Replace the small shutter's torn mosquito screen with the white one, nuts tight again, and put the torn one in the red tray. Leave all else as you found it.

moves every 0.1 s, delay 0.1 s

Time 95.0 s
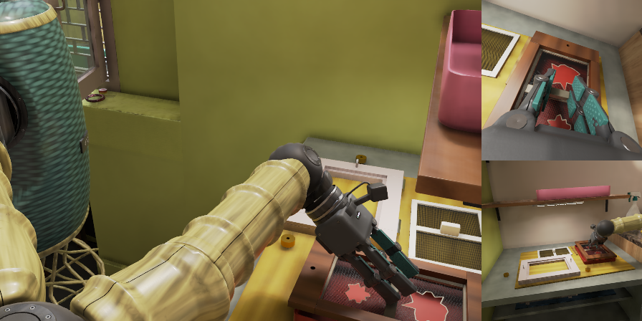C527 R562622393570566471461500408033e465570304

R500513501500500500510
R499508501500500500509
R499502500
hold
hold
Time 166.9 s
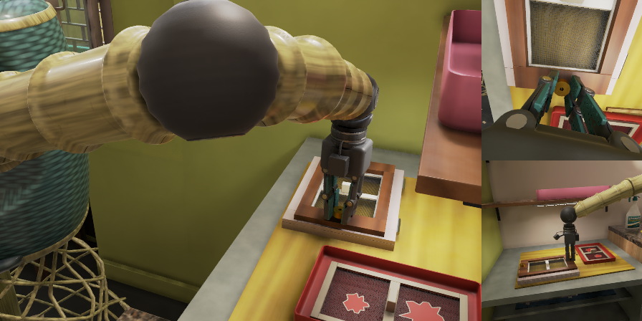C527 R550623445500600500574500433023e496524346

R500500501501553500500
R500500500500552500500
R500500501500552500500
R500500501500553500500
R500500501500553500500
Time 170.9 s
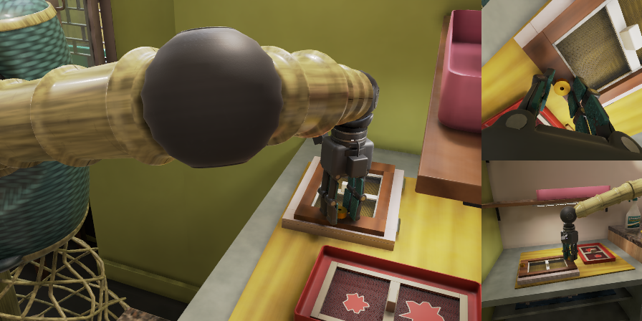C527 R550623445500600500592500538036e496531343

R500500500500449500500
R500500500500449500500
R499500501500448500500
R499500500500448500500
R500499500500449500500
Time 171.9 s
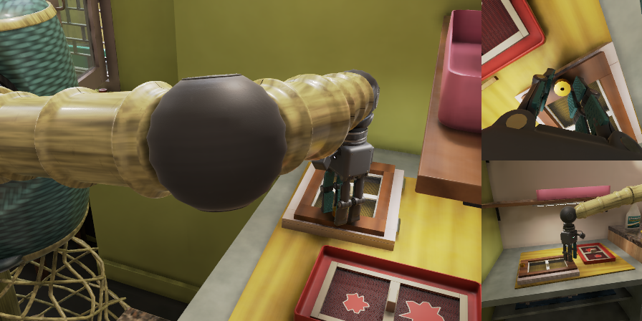C527 R550623445500600500461500592036e497540340

hold
hold
hold
R500499500500501500500
R500499500500516500500
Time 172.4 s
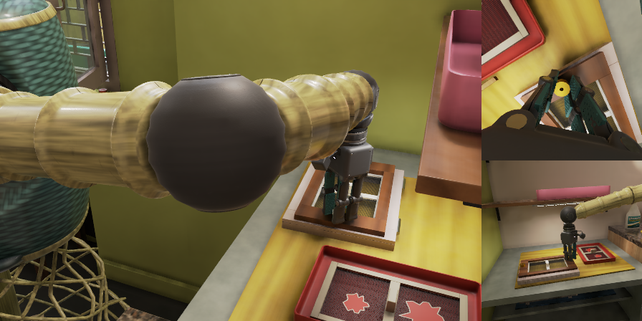C527 R550623445500600500461500592023e497540340

R500499500500536500500
R500499500500549500500
R500499500500553500500
R500499500500553500500
R500499500500553500500e499494502
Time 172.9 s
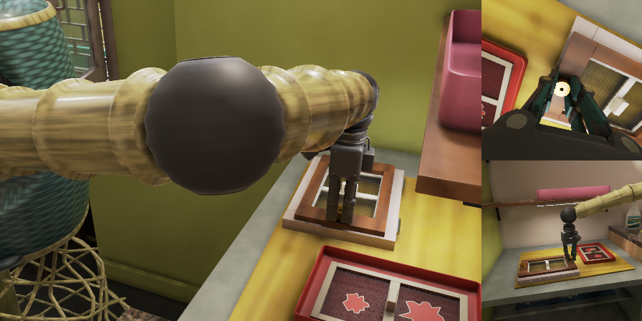C527 R550623445500600500534500594023e497536341

R500499500500553500500
R500499500500553500500
R500499500500553500500
R500499500500553500500
R500499500500553500500e499492502
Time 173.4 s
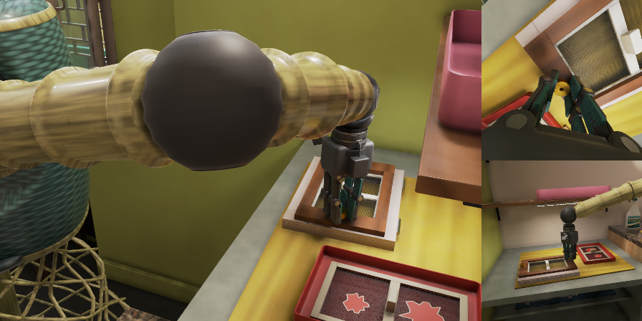C527 R550623445500600500597500524023e496532343

R499499500500553500500
R499499500500552500500
R499499500500552500500
R499499500500553500500
R499499500500553500500
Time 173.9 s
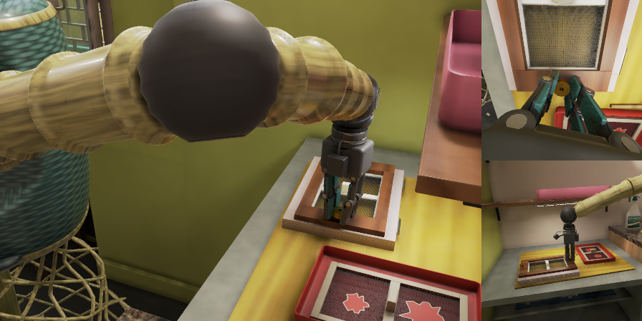C527 R550623445500600500574500433023e496526345

R499499501500552500500e498489505
R499499501500552500500
R499499501500553500500
R499499502500553500500
R499499502500552500500
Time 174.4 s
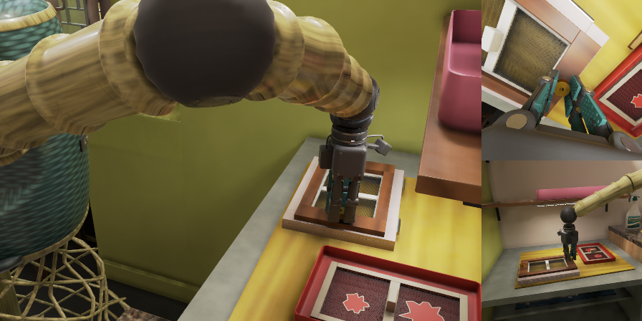C527 R550623445500600500485500401023e495520348

R500499501500552500500e498486508
R500499502500552500500
R500499502500553500500
R500499502500554500500
R500499502500555499500
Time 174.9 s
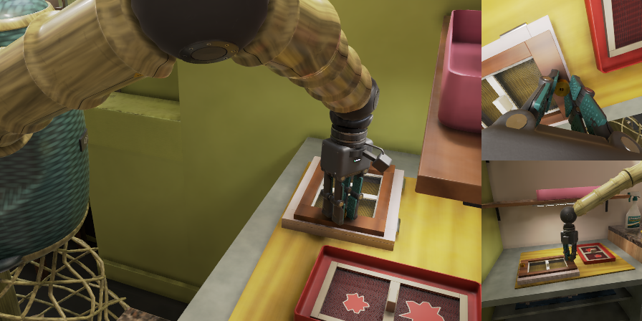C527 R550623445500600500410500457023e494511354

R500499502500555500500
R500499501500541500500e498487511
R500499501500519499500
hold
R500499500
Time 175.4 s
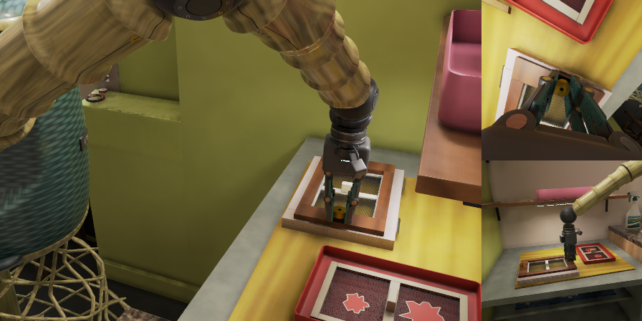C527 R550623445500600500403500524023e493504360

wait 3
R500498500
hold
hold
R500498500500500500513
hold
hold
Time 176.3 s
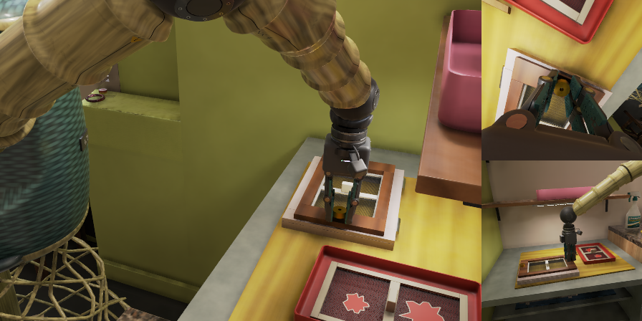C527 R550623445500600500403500524032e493504360

hold
R500500501500495500500
R500500501500475500500
R500500501500455500500
R500501500500448500500
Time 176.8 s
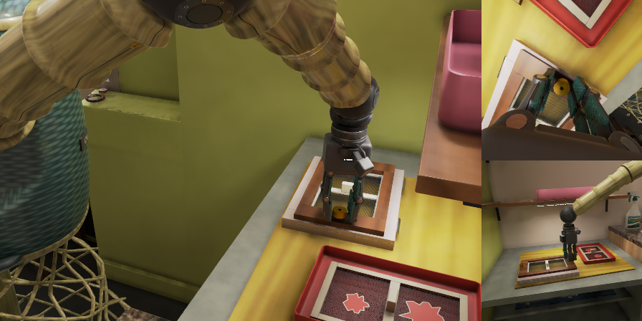C527 R550623446500600500400500499036e493505358

R500500500500447499500
R500500500500447499500
R500499500500448500500e503519488
R500500500500448500500
R500500499500448500500
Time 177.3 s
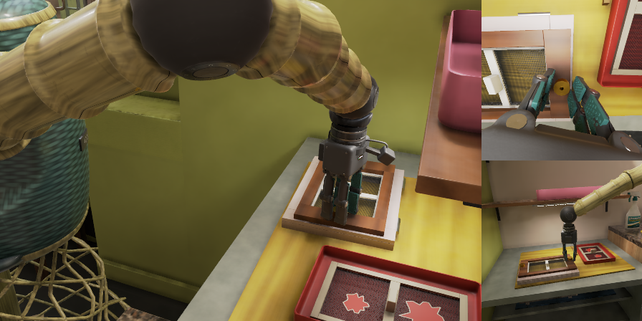C527 R550623446500600500446500416036e494515351

R499500500499448500500
R500500501500448500500
R500501500500447500500
R500500500500447500500e502516492
R500500500500448500500
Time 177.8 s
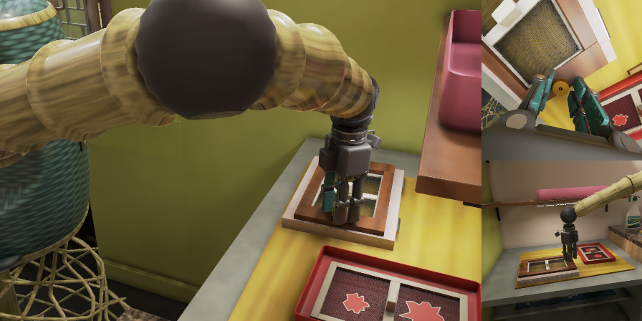C527 R550623445500600500540500408036e495522347

R500500500500448500500
R500500500500448500500
R500500500500448500500
R500499501500448500500
R499500501500447500500e502513496
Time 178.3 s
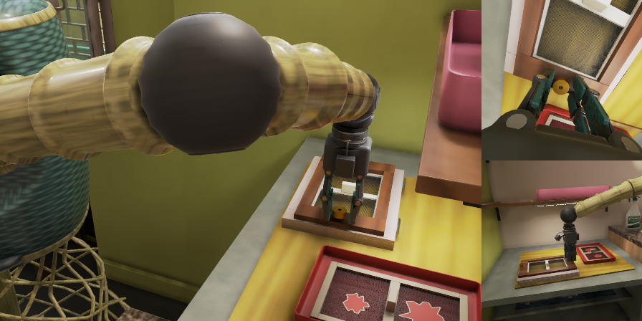C527 R551623445500600500600500491036e496530343

R500500501500447500500
R500500500500448500500
R500500500500448500500
R500500500500448499500
R500500501500448499500
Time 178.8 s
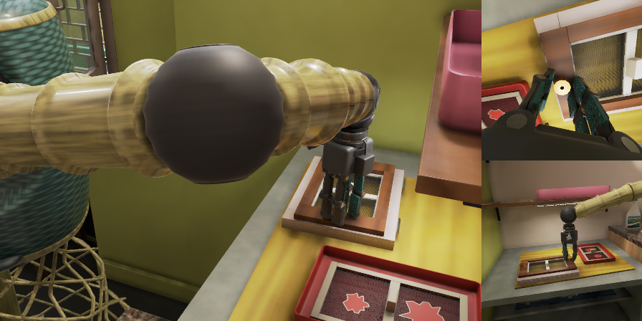C527 R551623445500600500570500571036e497534342

R499500501499448500500e502510498
R500500500499447500500
R500500500500447500500
R500500500500448500500
R500499501500448500500
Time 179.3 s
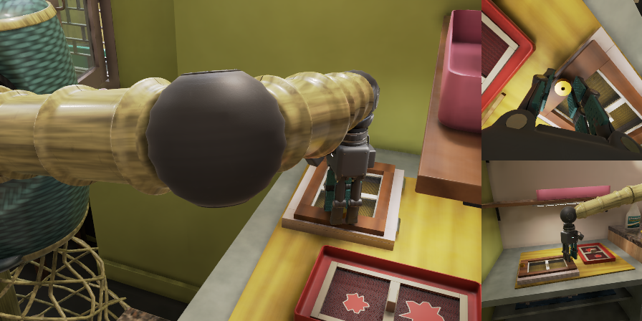C527 R551623445500600500480500598036e497539340

R500499501499449500500e501508498
R499500500499465500500
R500501500500485500500
hold
R500499500500501500477
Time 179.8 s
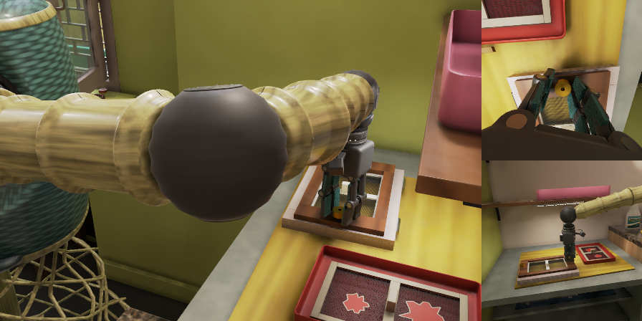C527 R551623446500600500427500568036e498542340

R499499500500501500500
hold
hold
R500500500500501500500
R500500501500517500500
R500500501500539500500
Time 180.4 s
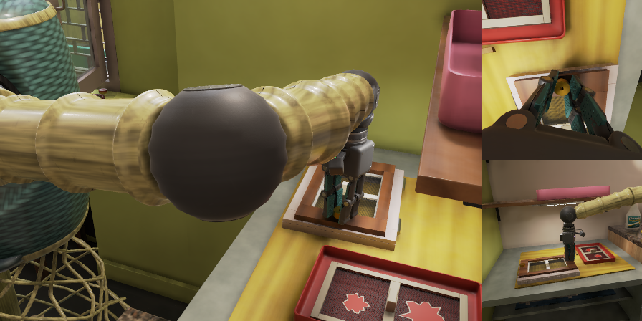C527 R551623446500600500428500569023e498542340

R500500501500550500500
R500500500500552500500
R500500501500552500500
R500500501500552500500e500495502
R500500501500552500500
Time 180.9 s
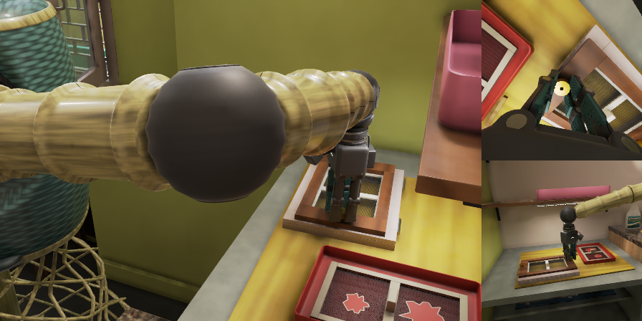C527 R551623445500600500505500600023e497537341

R500500501500553500500
R500500501500553500500
R500500501500552500500
R500500501500552500500e499493502
R500500501500553500500
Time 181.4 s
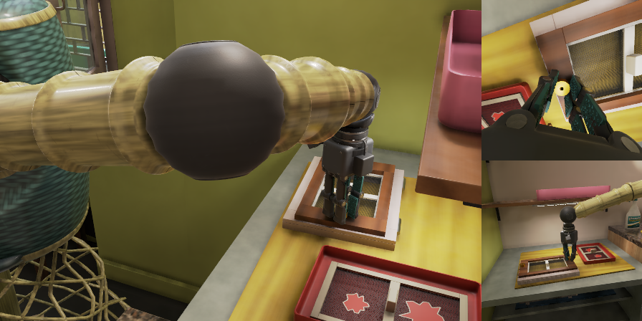C527 R551623445499600500590501543023e497532343

R500500501500552499500
R500500502500552499500
R500500502500552500500
R500500502500553500500
R500500501500553499500e498492502
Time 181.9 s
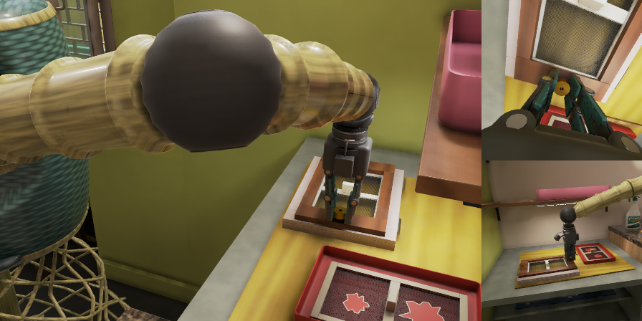C527 R551623445500600500586500449023e496526345

R500500501500552499500
R500500501500552500500
R500500501500552500500
R500500501500552499500
R500500501500553499500
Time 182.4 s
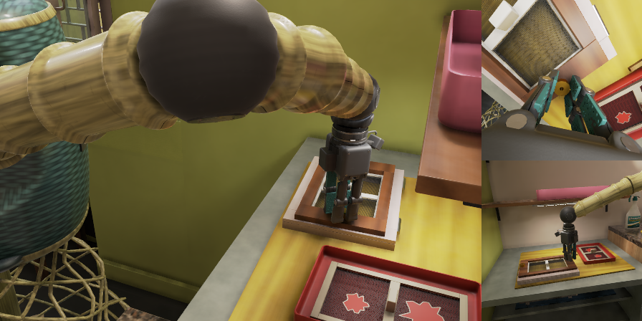C527 R551623445500600500516500401023e496522347

R500500501500553500500
R500500501500553500500
R500500501500552500500
R500500501500552500500e498486509
R499500501500552500500
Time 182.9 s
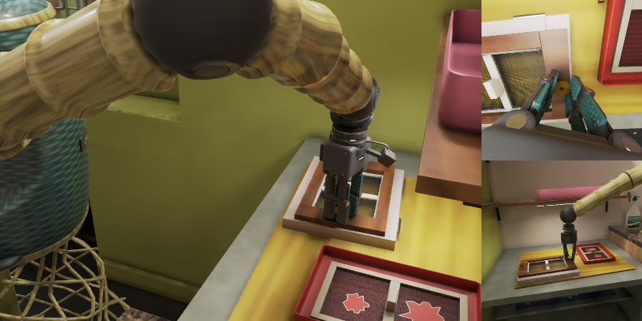C527 R551623445500600500427500432023e494514352

R499500501500553500500
R499500502500554500500
R500500502500543500500
R500500501500521500500
hold
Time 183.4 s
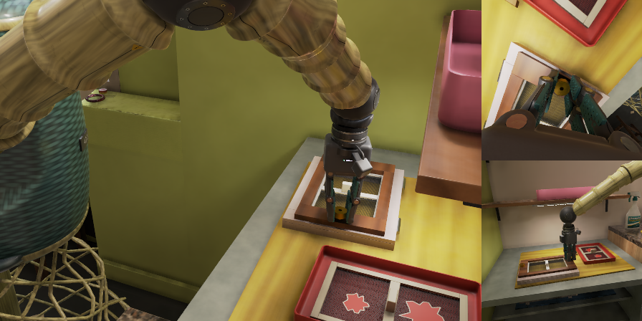C527 R551623445500600500402500519023e493505359

R500499501
hold
R500499501500500499513
hold
R500500500500500500500
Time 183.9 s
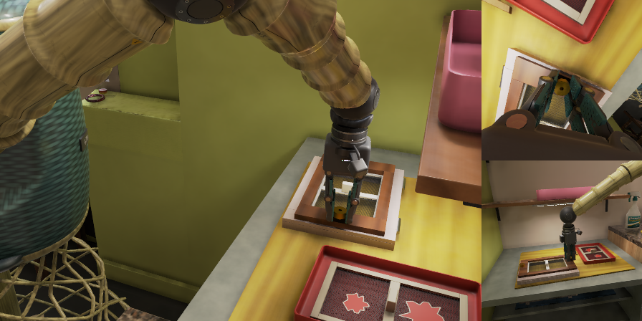C527 R551623445500600500403500523027e493504359

hold
R500500500500487500500
R500500501500466500500
R500500500500451500500e504520485
R500500499500447500500
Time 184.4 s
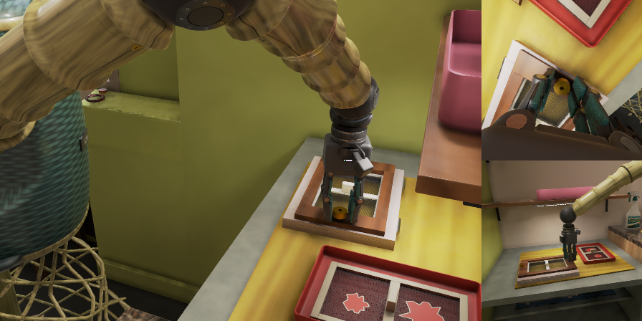C527 R551623446500600500400500500036e493506358

R499500500500447500500
R500499501500447500500
R500500501500448500500
R500500500500448500500e502518489
R500500500500448500500
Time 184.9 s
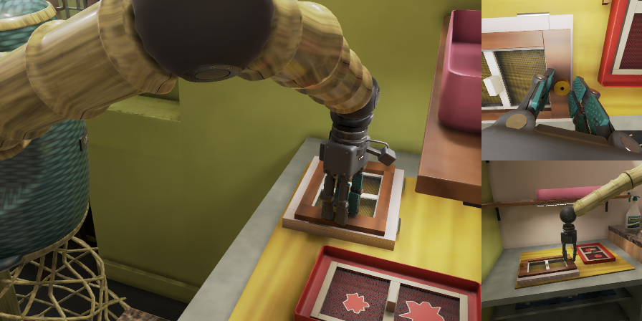C527 R551623446500600500444500417036e495516351

R500500500500448499500
R500500500500447499500
R499500500500448500500
R500500500499448500500
R500500500499448500500e502514494
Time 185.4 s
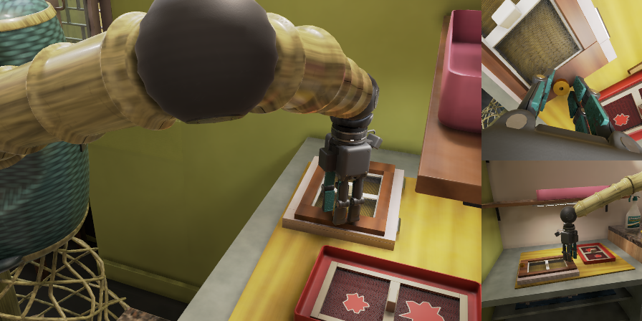C527 R551623446500600501538500408036e496524346

R500500501500448500500
R500501500500447500500
R500500500500447500500
R499500501500448500500
R500499501500448500500
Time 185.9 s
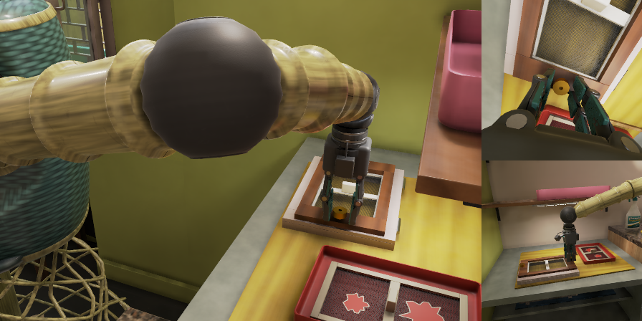C527 R551623445500600500598500480036e496530344

R500500500499448500500e502511497
R500500500499447500500
R500500500500447500500
R500499501500448500500
R500500500500448500500
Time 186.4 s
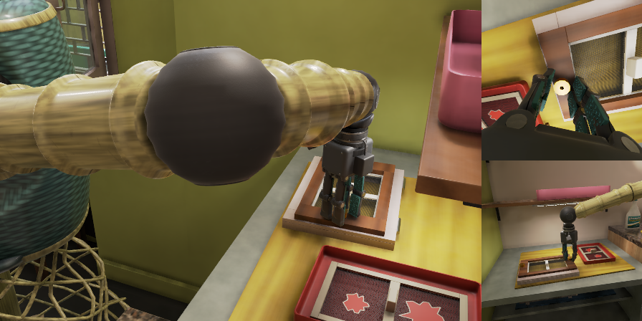C527 R551623446500600500571500571036e497535342

R500501500499447500500e502510498
R500500500499447500500
R499500501500448500500
R499499501500448500500
R500500500500448500500
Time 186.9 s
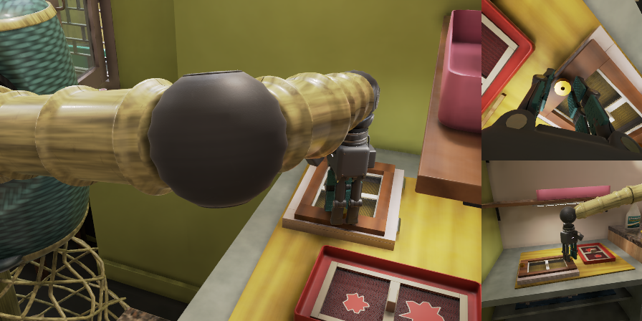C527 R551623446500600500481500598036e497539341

R500500500500454500500e501508499
R500500500500473500500
hold
hold
R500500501500500500477
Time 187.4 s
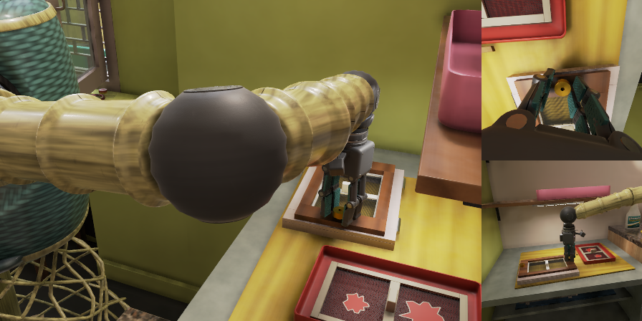C527 R551623446500600500427500568036e498542340

hold
hold
hold
R500500500500507500500
R500500500500526500500
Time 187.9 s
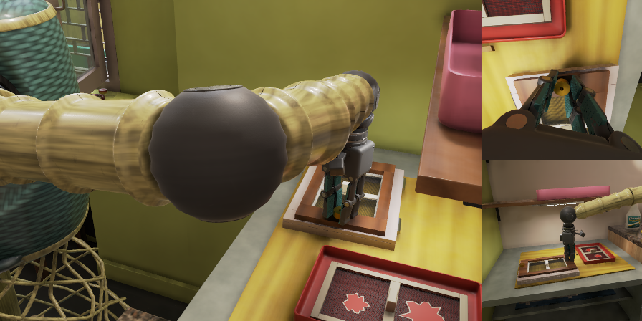C527 R551623446500600500427500568025e498542340

R500500500500544500500
R500500500500552500500
R500500500500553500500e500495502
R500500500500552500500
R500500500500552500500
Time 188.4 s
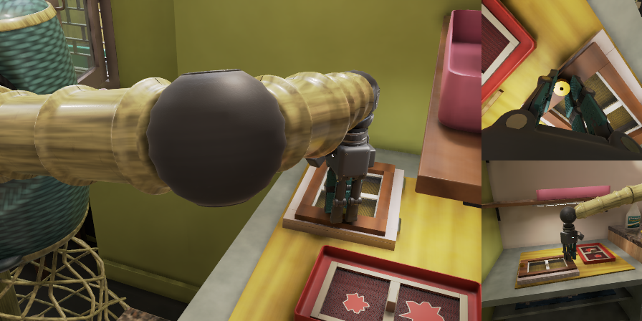C527 R551623446500600500493500600025e497539341

R500500500500553500500
R500500501500553500500
R500500501500552500500e499494501
R500500500500552500500
R500500500500553500500
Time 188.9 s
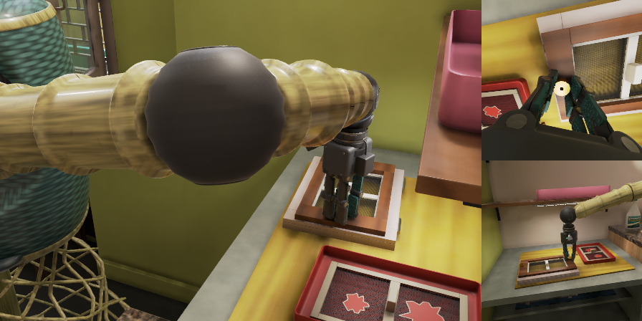C527 R551623446500600500579500562025e497535342

R500500501500552500500
R500500501500552500500
R500500501500553500500
R500500501500553500500e499492503
R500500501500552500500
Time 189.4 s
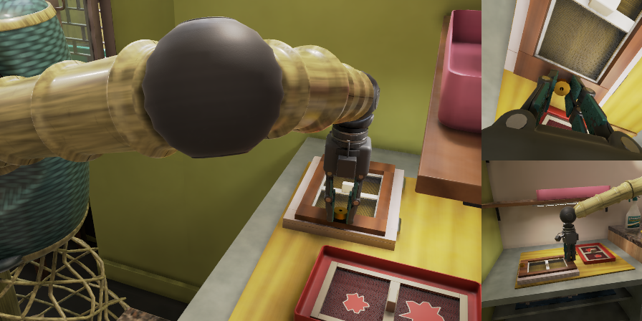C527 R551623446500600500595500469025e497529344

R500499501501552500500
R500499502501553500500
R500499502500553500500
R500499502500552500500
R500499501500552500500e499490506
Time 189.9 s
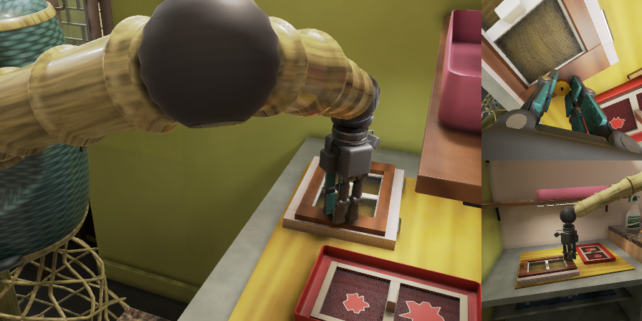C527 R551623446500600500517500402025e496522348

R500499501500553500500
R500499501500553500500
R500499501500552499500
R500499501500552499500
R500499501500552500500
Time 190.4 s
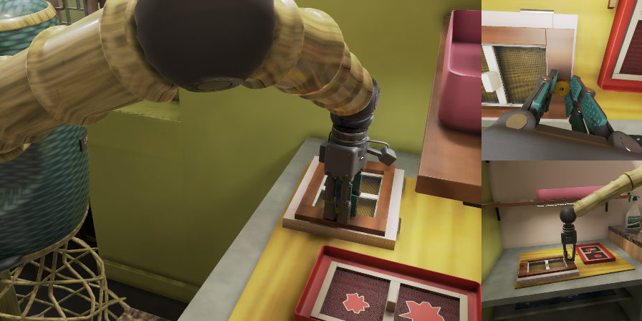C527 R551623446500600500435500424025e495516351

R500499501500553500500
R500499501500554500500
R500499501500552500500e497484512
R500499501500534500500
R500499501500513500500
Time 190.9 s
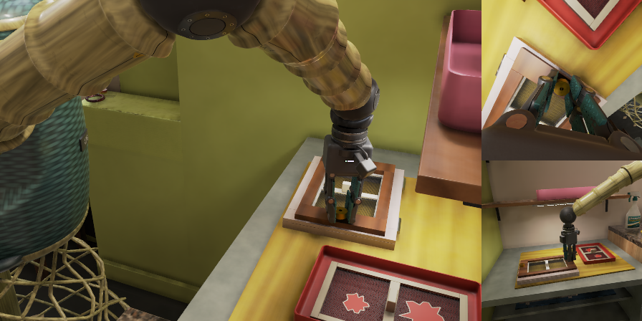C527 R551623446500600500401500512024e493507358

hold
hold
R500499501500500500511
hold
hold
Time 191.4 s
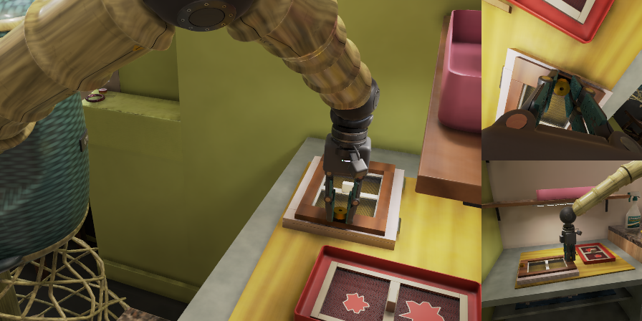C527 R551623446500600500403500524025e493506359

hold
R500500500500497500500
R500500500500479500500
R500500500500458500500
R500501499500448500500
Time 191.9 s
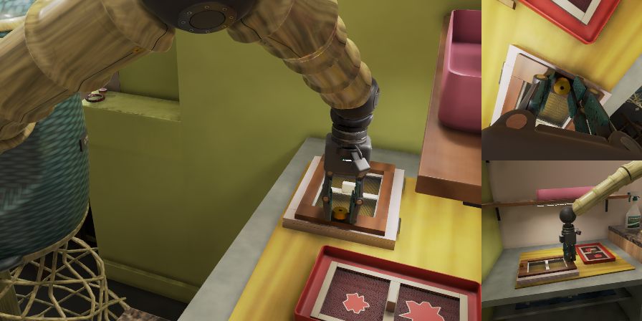C527 R551623446500600500401500511036e493507358

R500501500500447500500
R499500500500448500500
R499500500500448500500
R500499500500447500500e503519489
R500500500500448500500
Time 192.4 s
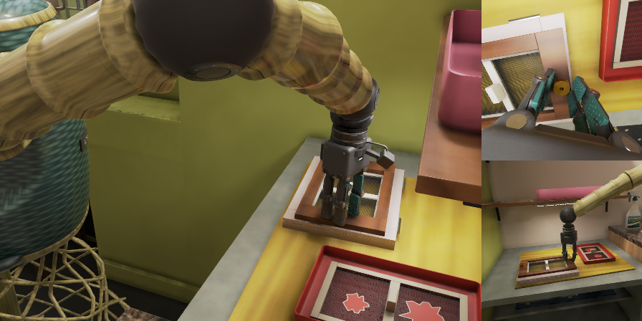C527 R551623446500600500435500424036e495516351

R500500500500448500500
R500500501500447499500
R500500501500447499500
R500500500500448500500
R500500500499448500500
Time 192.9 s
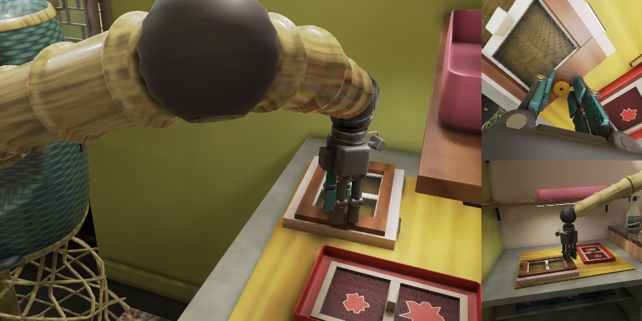C527 R551623446500600500527500404036e496524347

R500500500500448500500e502514494
R499500500500447500500
R500500500500447500500
R500500501500448500500
R500500501499448500500
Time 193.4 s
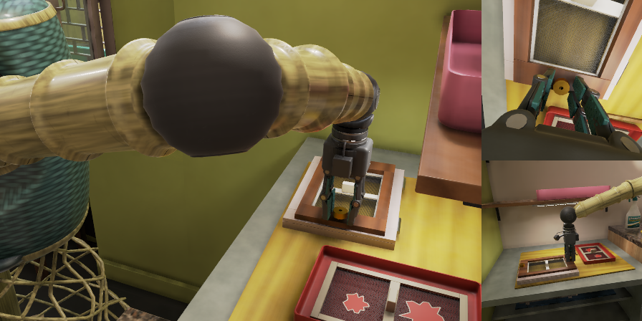C527 R551623446500600501598500478036e497531344

R500500500499448500500e502512497
R500500500500447500500
R500500500500447500500
R499499501500448500500
R499500501500448500500
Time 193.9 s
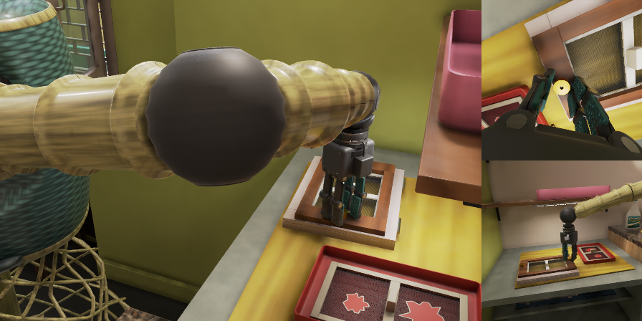C527 R551623446500600500579500561036e497535342

R500500500500448500500
R500500500499447500500e502511498
R500500500499447500500
R500501501500448500500
R500499501500448500500
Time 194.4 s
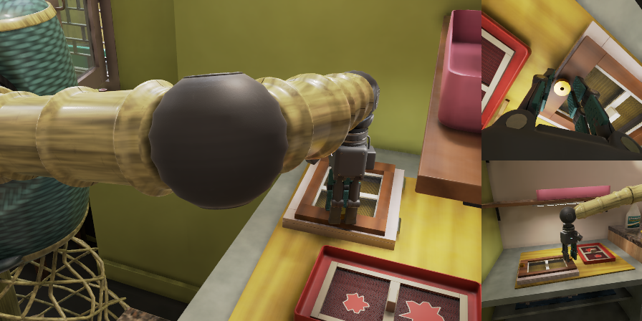C527 R551623446500600500493500600036e498540341

R499500500500448500500
R500500500500461500500
R500500500500482500500
hold
R500499501500500500477
